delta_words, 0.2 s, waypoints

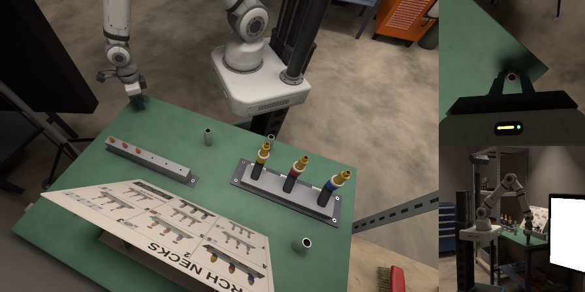R -304 595 577, 1 100 1, -35 0 94, 33. Base. Camera 609, 1 84 54, 100 -1 0

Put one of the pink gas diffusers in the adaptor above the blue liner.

R right 0 close 33
